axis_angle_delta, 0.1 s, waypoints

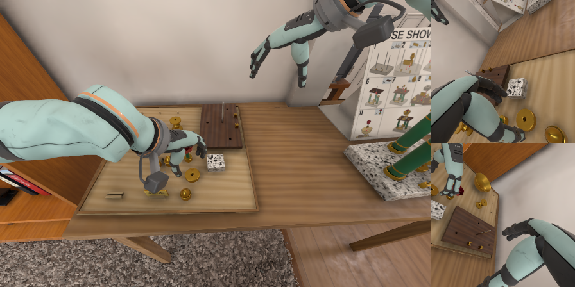R 639 -126 219, 21 -13 -97, 51 86 -1, 81, tips 13 -10 103, 20 89 104, 5 89 105. L 533 58 68, 2 -1 -100, -77 63 -2, 56, tips 12 -5 105, 20 -74 105, 5 -74 105. Base. Head 0 21. Camera 319 0 368, 67 0 -74, 0 -100 0

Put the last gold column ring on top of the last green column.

right position: 0.0 0.0 0.0; thumb: 0.0 0.0 0.0; index: 0.0 0.1 0.0; middle: 0.0 0.0 0.0
left position: 0.0 0.0 -1.8; rotation: -0.92 -0.32 0.23 0.2; gripper: 5.6; thumb: 0.0 -0.1 0.0; index: 0.0 0.0 0.0; middle: 0.0 0.0 0.0
base: 0.0 0.0 0.0
head: 0.5 0.5
